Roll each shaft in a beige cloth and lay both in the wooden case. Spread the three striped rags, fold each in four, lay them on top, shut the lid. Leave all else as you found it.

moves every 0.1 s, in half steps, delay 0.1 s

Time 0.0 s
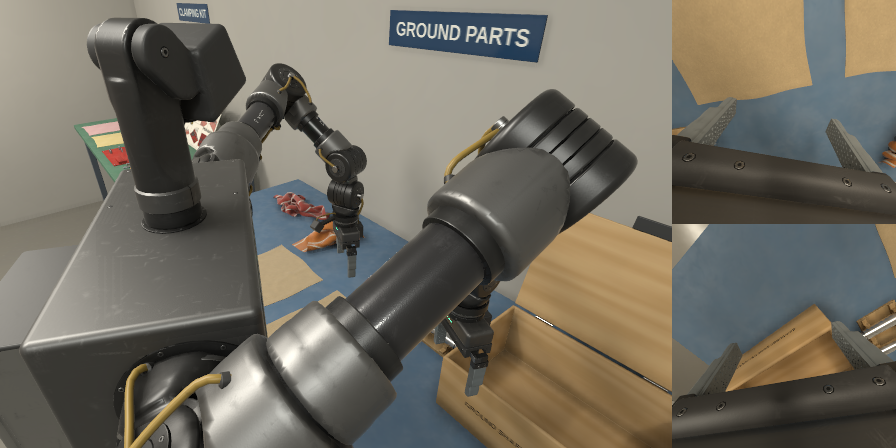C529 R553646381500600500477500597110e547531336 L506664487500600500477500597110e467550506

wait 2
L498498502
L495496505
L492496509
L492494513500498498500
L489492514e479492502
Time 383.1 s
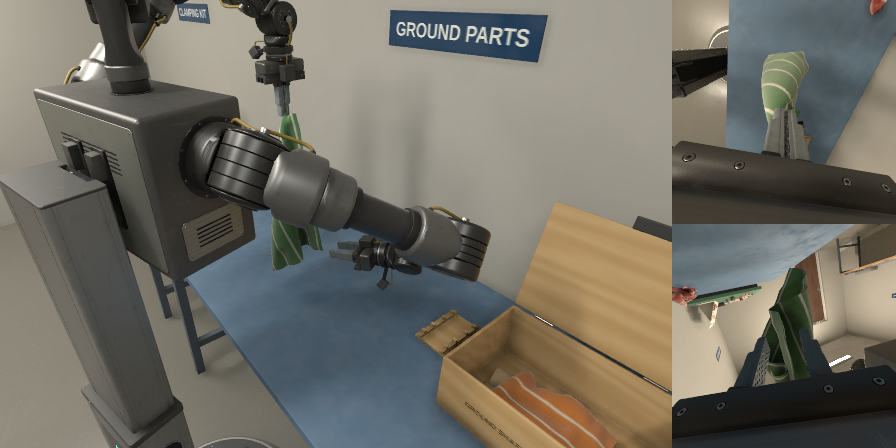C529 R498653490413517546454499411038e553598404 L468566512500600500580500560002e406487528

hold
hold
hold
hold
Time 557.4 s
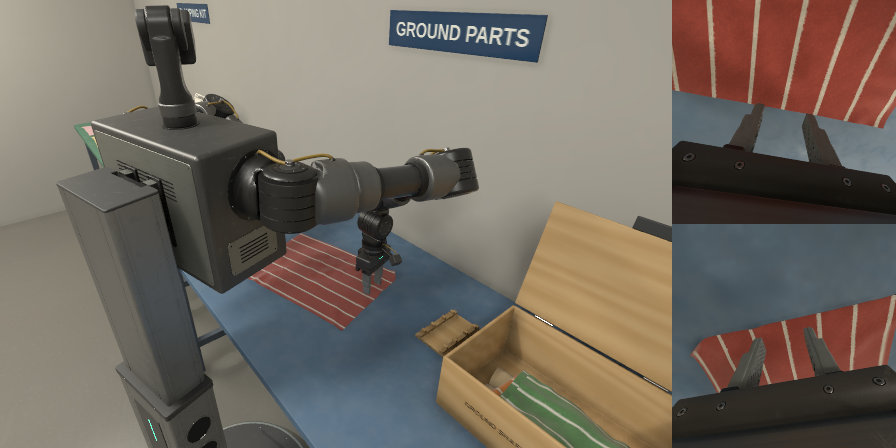C529 R526689490499600500438499422048e562584456 L445689554500600501438500422048e404582580

R498540500 L500540498
R500534500 L500536500
R500526498 L500524500
R502516500 L500516500
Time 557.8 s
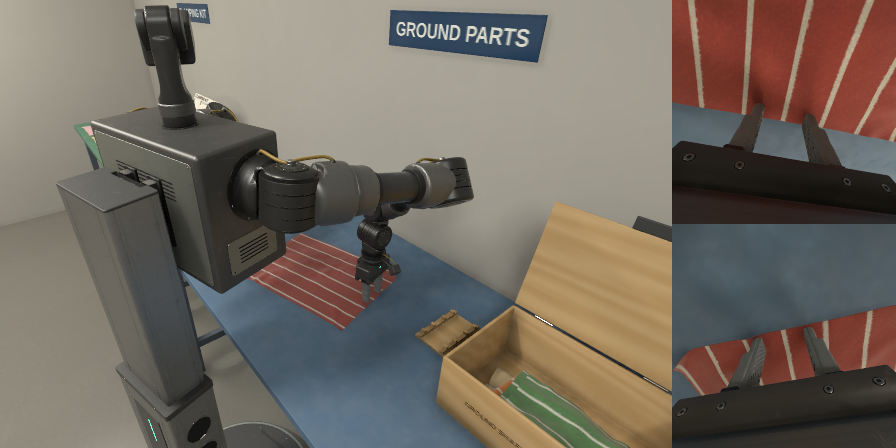C529 R526697491499600500438500421048e561589456 L445697554500600501438500422048e404588579

R500508500 L500508500
hold
R500508500
hold
hold
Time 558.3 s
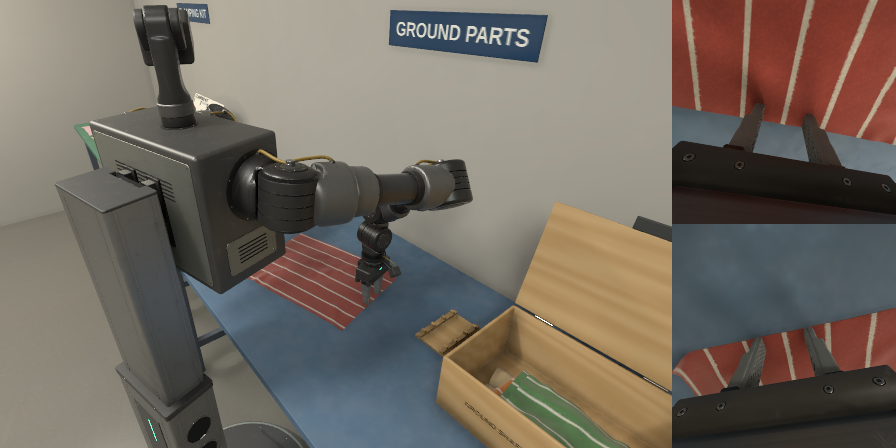C529 R526698491500600500438500422048e561591456 L445698554500600501438501422048e405589578

R500506500500500500495 L500506500500498500496
hold
L500506500500500500496
hold
L500506502
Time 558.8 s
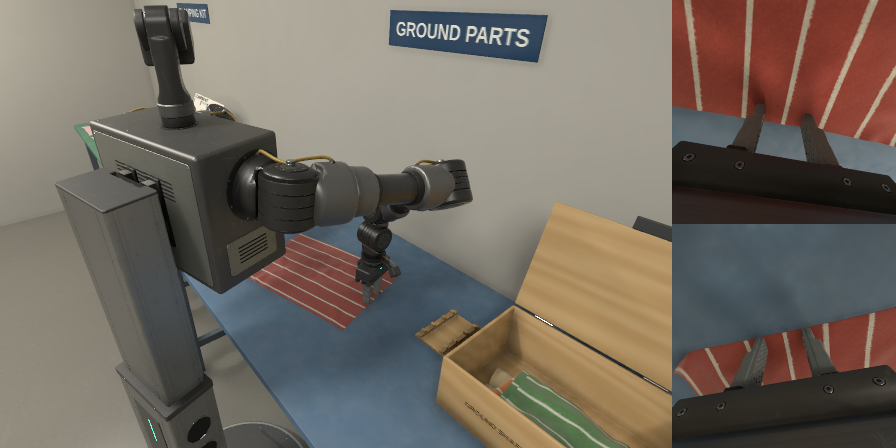C529 R526698491500600500438500422043e561591456 L445698553500600500438500421044e405590578

hold
R500506500500500500496 L500506502500500500495
hold
hold
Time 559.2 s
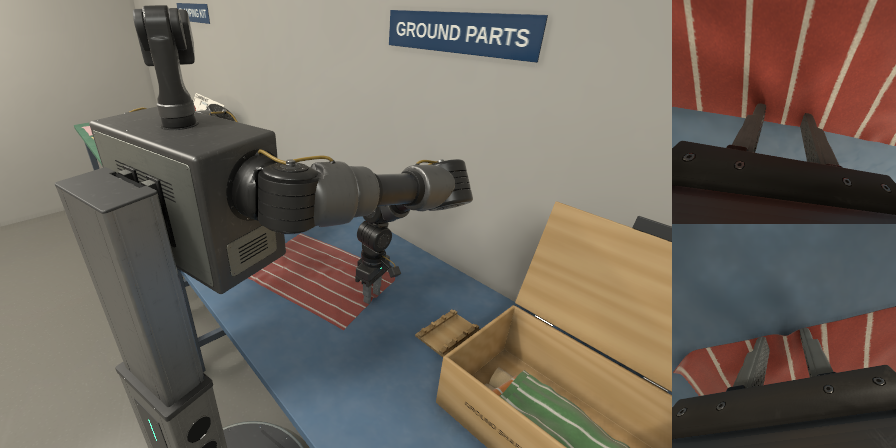C529 R526698491500600500438500422039e561591456 L445698553500600500438500422043e405590578

hold
R500506500498500502495 L500506502500500500495
hold
R500506500500500500500
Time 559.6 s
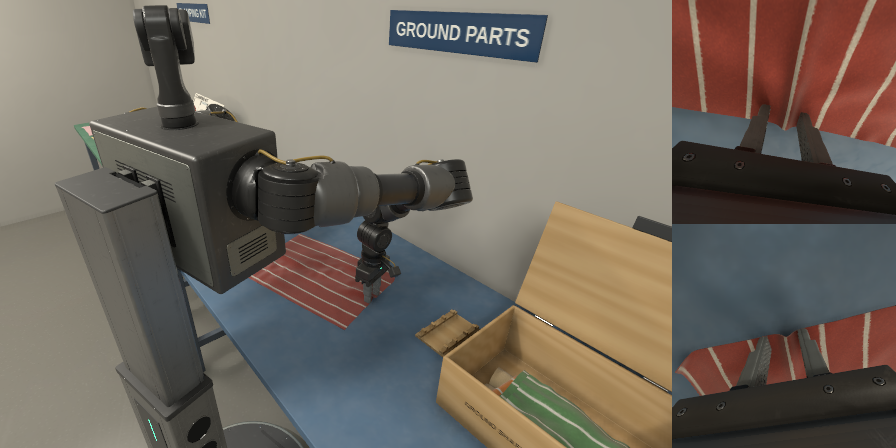C529 R526698491499600500438499422034e561591457 L445698554500600500438500422034e404590578

hold
R500506500500500500496 L500506502502500500496
hold
hold
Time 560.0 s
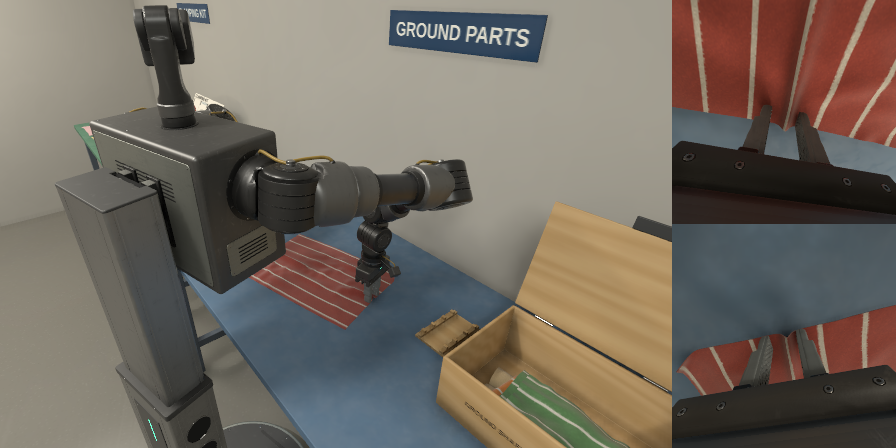C529 R526698491500600500438500422030e561591456 L445698554500600501438501422030e405590578

hold
R500506500500500500495 L500506502500498500495
hold
hold
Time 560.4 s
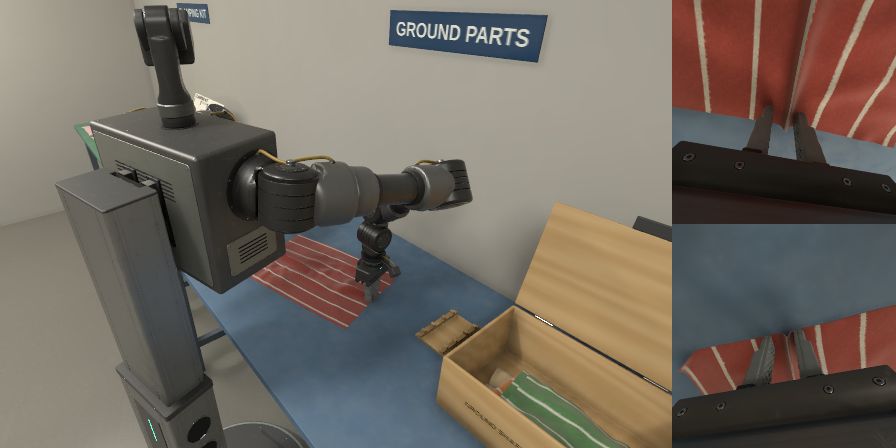C529 R526698491500600500438500421025e561591457 L445698554500600501438501421026e405590578

L500506502500500500500
R500506500498500502496 L500506502500500500496
hold
R500506500500500500500
hold
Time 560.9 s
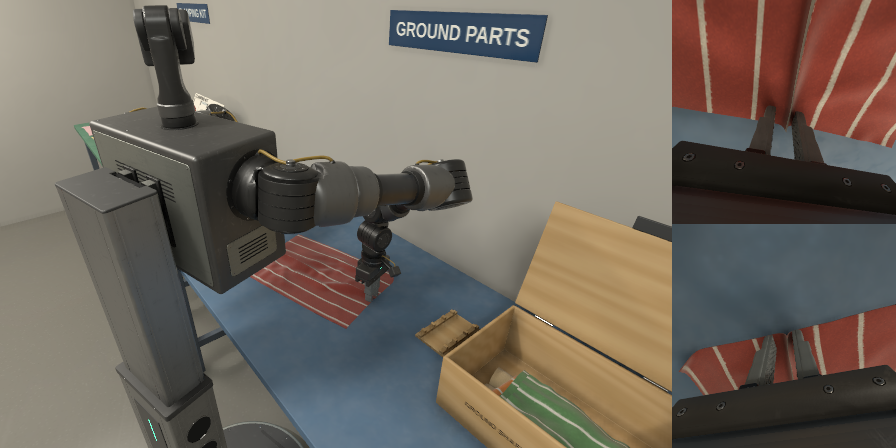C529 R526698491499600500438499421022e561591457 L445698554500600500438501421022e404590578

R500506498500500500495 L500506502500500500495
hold
hold
hold
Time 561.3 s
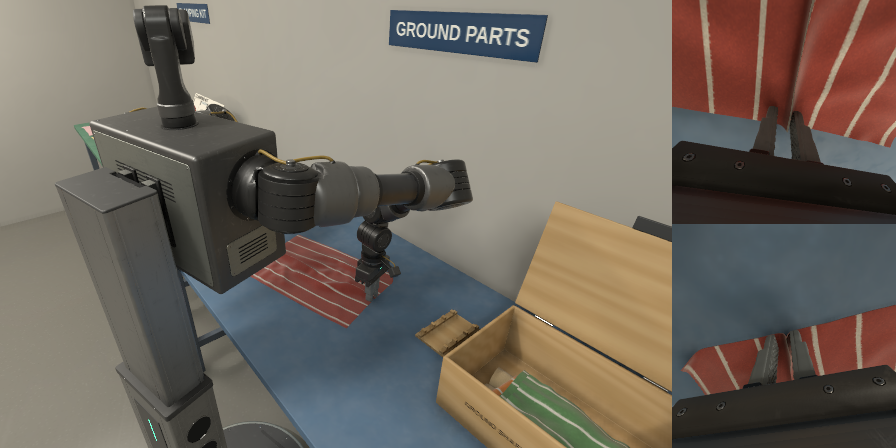C529 R526698491500600500438500421017e561591456 L445698554500600500438501421017e404590578

R500506500500500500496 L498506502500500500496
hold
hold
hold
R500506500498500502494 L500506502500500500493
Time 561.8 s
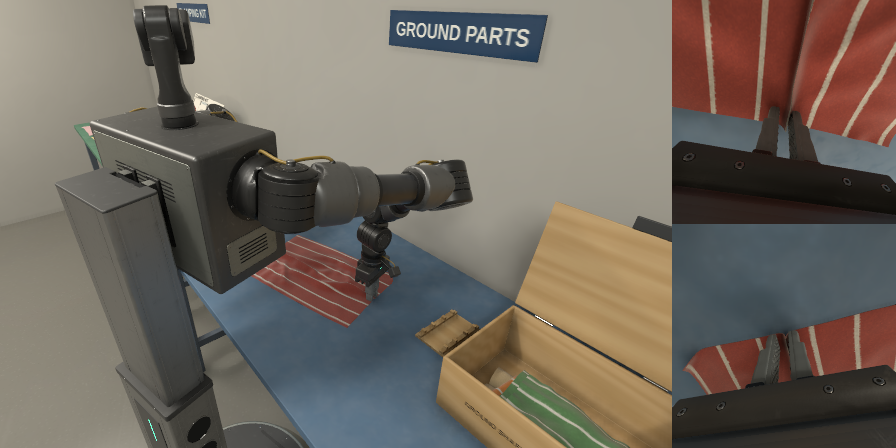C529 R526698491500600501438500421013e561591456 L445698554501600500438501421013e404590578

R500506500498500502494 L500506502500500502493
L500506502500500500495
R502508500500500500500
hold
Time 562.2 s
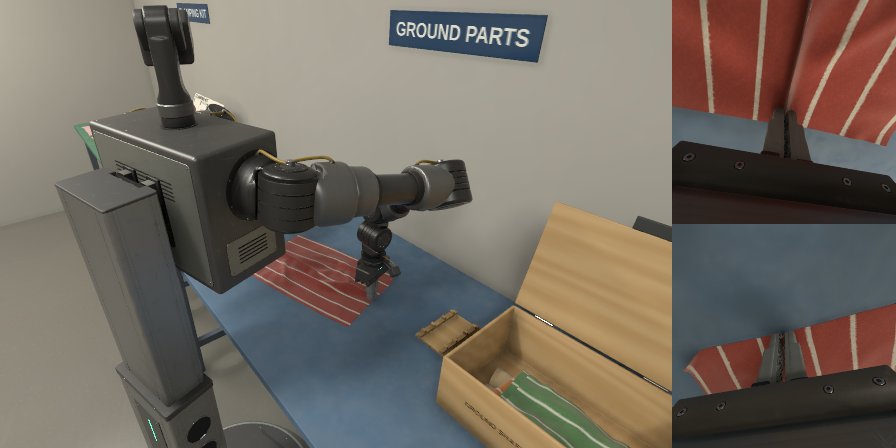C529 R526698491499600500438499421005e561591457 L445698554500600500438500422003e404590578

hold
hold
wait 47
R502492500 L500492502
R502478502 L501476504
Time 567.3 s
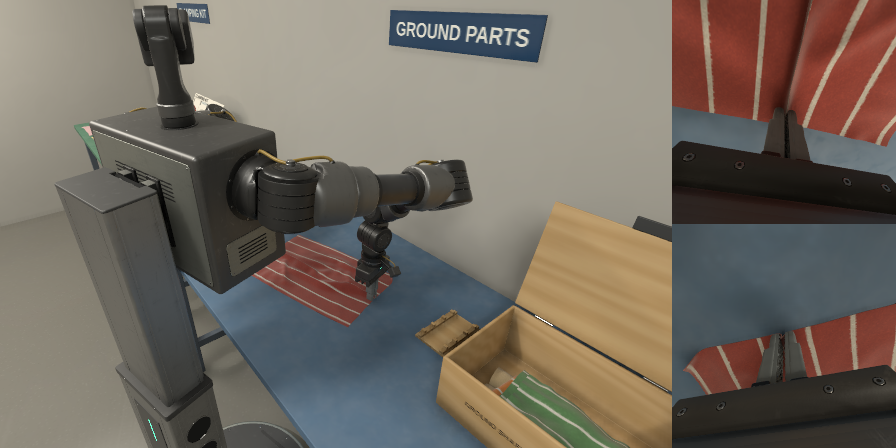C529 R526698490499600500438500421005e561591456 L445698553501600500438501422002e404590578

R503460505500500500495 L503460505
R504450503 L504450503e503458505
R505444505 L503446505
R507446507e504456503 L507444507
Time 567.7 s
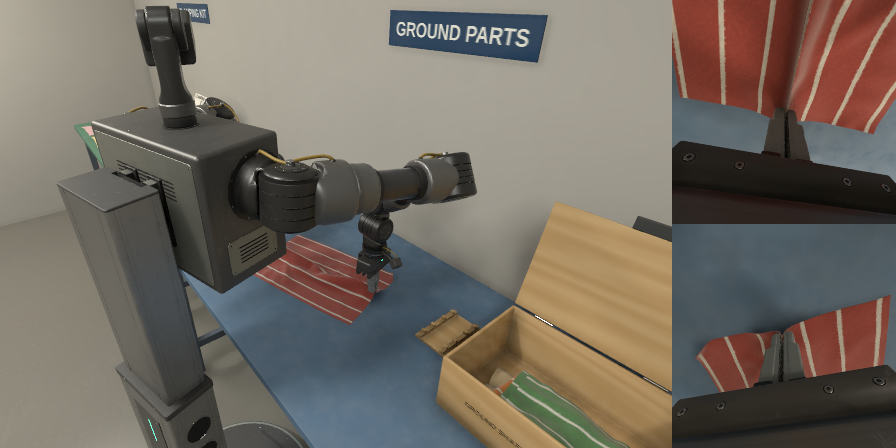C529 R526690491499600500438500421002e562586456 L446690554501600500438501421002e403584579

R510446514e504450503 L510444514500500502500
R513444517 L513444519
R515444519 L515444521
R515442519 L515444519
